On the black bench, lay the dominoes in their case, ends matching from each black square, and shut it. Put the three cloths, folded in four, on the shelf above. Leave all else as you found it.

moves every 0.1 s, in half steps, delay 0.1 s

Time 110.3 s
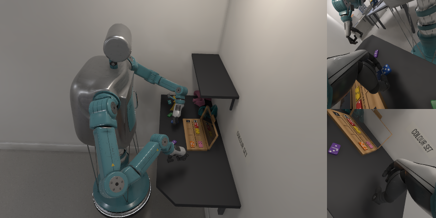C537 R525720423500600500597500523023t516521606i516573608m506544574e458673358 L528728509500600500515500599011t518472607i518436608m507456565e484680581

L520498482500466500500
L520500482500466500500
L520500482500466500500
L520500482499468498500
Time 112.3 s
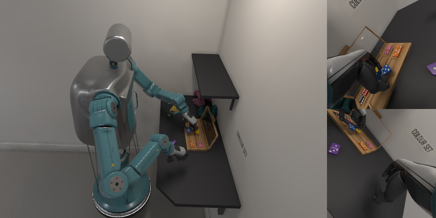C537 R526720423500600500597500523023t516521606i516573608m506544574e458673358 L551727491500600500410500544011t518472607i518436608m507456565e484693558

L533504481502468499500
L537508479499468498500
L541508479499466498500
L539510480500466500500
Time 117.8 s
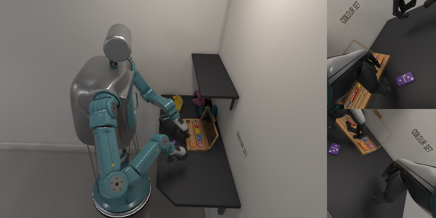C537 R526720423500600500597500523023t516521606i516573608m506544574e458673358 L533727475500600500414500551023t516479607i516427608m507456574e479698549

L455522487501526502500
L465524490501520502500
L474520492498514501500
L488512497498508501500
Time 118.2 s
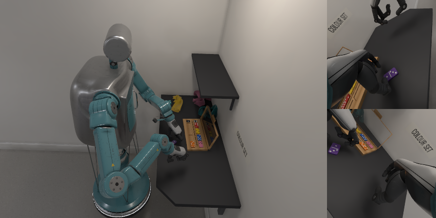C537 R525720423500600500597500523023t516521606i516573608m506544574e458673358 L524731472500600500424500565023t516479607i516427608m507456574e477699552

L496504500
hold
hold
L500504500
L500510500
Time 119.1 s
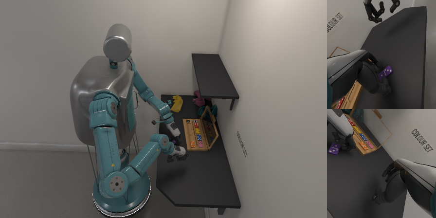C537 R526720423500600500597500523023t516521606i516573608m506544574e458673358 L523736472500600500426500567023t516479607i516427608m507456574e475699553

L500516500
L500512500
hold
hold
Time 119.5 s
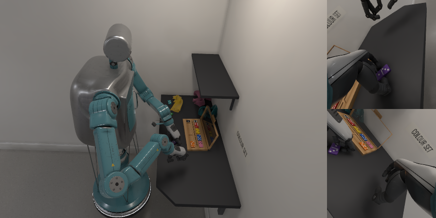C537 R525720423500600500597500523023t516521606i516573608m506544574e458673358 L523739471500600500426500567023t516479607i516427608m507456574e474700553

hold
Lt501495500i501505500
hold
Li501505500
Li500505500
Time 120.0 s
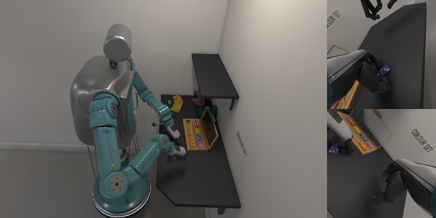C537 R526720423500600500597500523023t516521606i516573608m506544574e458673358 L523739471500600500426500567017t517475607i517431608m507456574e474700553

Lt500499500i501505500
Lt500498500i501505500
Lt500497500i501505500
Lt500501499i500501499
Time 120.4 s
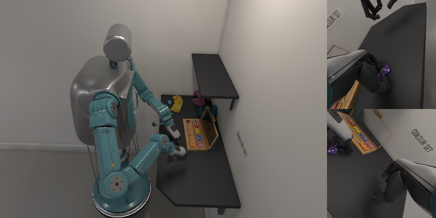C537 R526720423500600500597500523023t516521606i516573608m506544574e458673358 L523739471500600500426500567012t517474607i518436608m507456574e474700553

Lt500499498i500502498m500500499
Lt500497498i500503498m500500497
hold
Lm500500497
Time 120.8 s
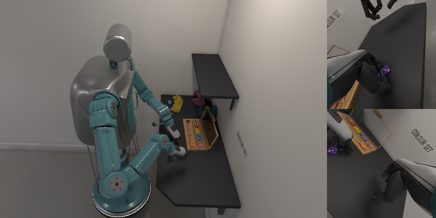C537 R526720423500600500597500523023t516521606i516573608m506544574e458673358 L523739471500600500426500567011t517473606i518437608m507456572e474700553

Li501504498m500500497
Lm500500497
Lm500500497
hold
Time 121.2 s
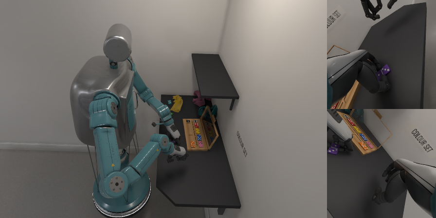C537 R526720423500600500597500523023t516521606i516573608m506544574e458673358 L523739471500600500426500567011t518472606i518436608m507456569e474700553

Lm500500497
L500496500
L500488500
L500482500m500499498e511492504
L500482500e512492503
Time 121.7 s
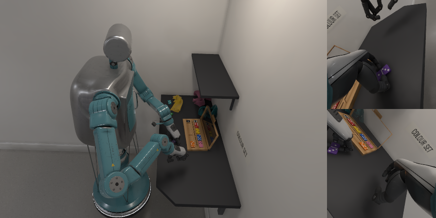C537 R526720423500600500597500523023t516521606i516573608m506544574e458673358 L523738471500600500426500567011t518472606i518436608m507456566e474700553

L504480505500498500500e508496503
L509478511501492502500
L520476520500484500500
L529474526500476500500
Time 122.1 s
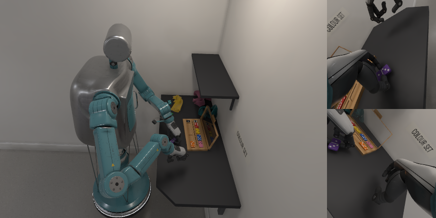C537 R525720423499600500597501523023t516521606i516573608m506544574e458673358 L524733473500600500424500565011t518472606i518436608m507455564e476699553

L534480533500472500500
L540486535500468500500
L541494537500468500500
L542498536500468500500
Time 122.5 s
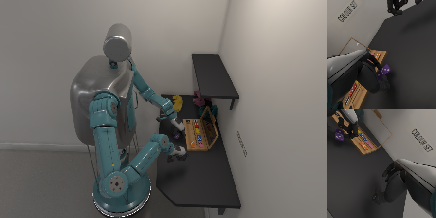C537 R526720423500600500597500523023t516521606i516573608m506544574e458673358 L531729479500600500413500549011t518472606i518436608m507455564e476698553

L545502537500466500500
L545504537500466500500
L542504536502466499500
L542502536502466499500
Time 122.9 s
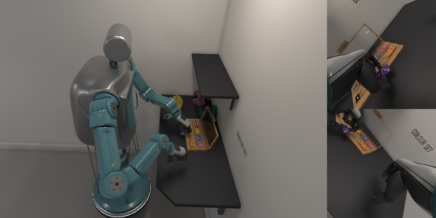C537 R526720423500600500597500523023t516521606i516573608m506544574e458673358 L541729487499600499403499526011t518472606i518436608m507455564e477699552

L542506534500468500500
L541510532500468500500
L533514525502476499500
L522520514
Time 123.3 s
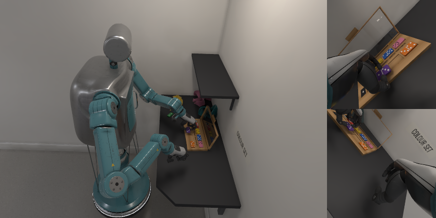C537 R526720423500600500597500523023t516521606i516573608m506544574e458673358 L550731495499600500400499501011t518472606i518436608m507455564e478698549

L510520507499498498500
hold
hold
hold
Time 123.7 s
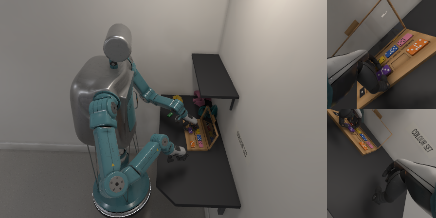C537 R526720423500600500597500523023t516521606i516573608m506544574e458673358 L553734497500600500400500496011t518472606i518436608m507455564e478698549

hold
L502502499500498500500
L502504499500496500500
L502504499
L500504500
